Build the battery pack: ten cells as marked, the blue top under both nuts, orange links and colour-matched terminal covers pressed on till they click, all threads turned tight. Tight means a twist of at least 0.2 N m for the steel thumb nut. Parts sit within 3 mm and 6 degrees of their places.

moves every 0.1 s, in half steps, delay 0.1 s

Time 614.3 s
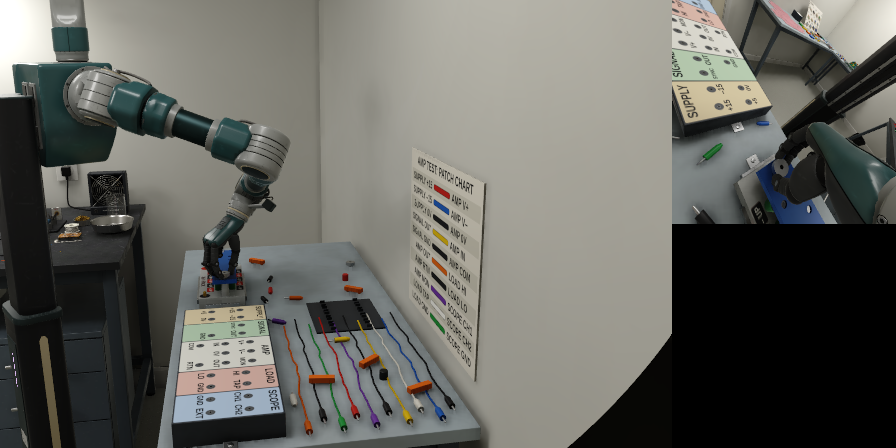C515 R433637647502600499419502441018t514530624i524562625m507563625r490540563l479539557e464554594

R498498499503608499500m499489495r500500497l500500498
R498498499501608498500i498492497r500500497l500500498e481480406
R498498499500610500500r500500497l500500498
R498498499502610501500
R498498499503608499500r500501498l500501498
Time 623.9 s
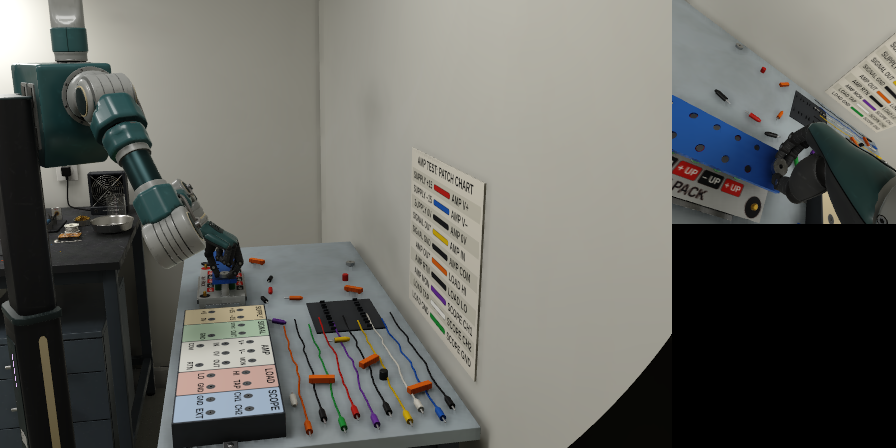C515 R433637646500600501600500506017t515531624i523563625m506561625r490543556l478542551e424590562

Rt501506498i500496499m500498499
R497498503500494500500t500501500i500500499m499500500
R497498503500484500500t500499500i500501500m499501500
R497498501500470500500t500499500i500502500m500502500e527464476
R497498501500442500500t500499499i500502500
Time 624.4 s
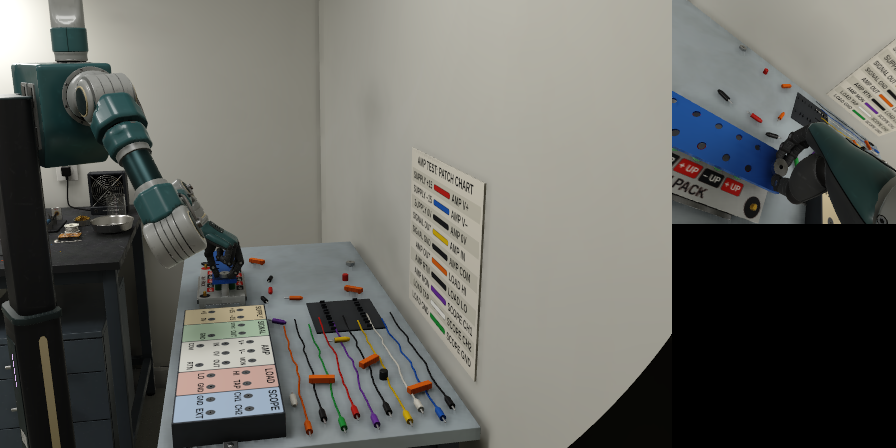C515 R433637646500600500599500511020t515529624i523565625m505562626r490543556l478542551e425589561

R497500501500414500500t500498500i500503500m500503500
R498500499500398500500t500497500m500504500
R496500499500392500500t500497500i500501500
R496500499500394500500m500501500
R496500499501398503500m500502500r500498503l500499503
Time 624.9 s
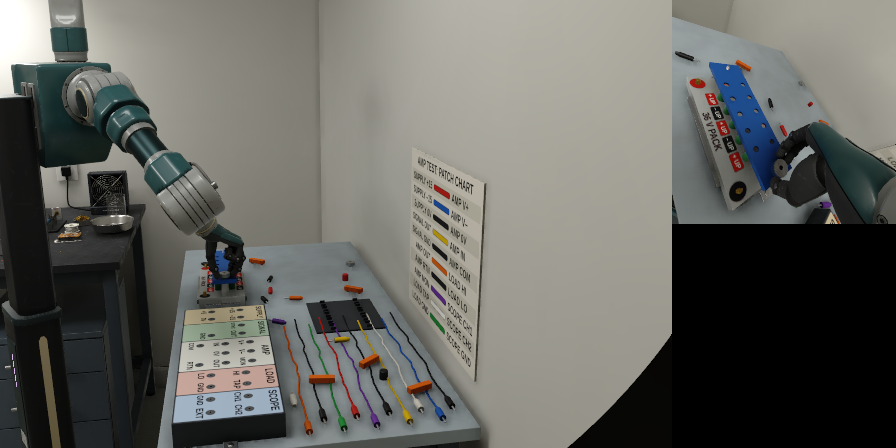C515 R433637646500600499565500576028t515525624i523568625m505567626r490543556l478542551e437567550

R496498499501410503500i500501500r500499503
R498498499502422501500m501502500r500498506l501498506
R500498500502432501500l500499503
R500500500500436500500r500500504l500500503e534464524
R500500500500436500500r500500502l500500502
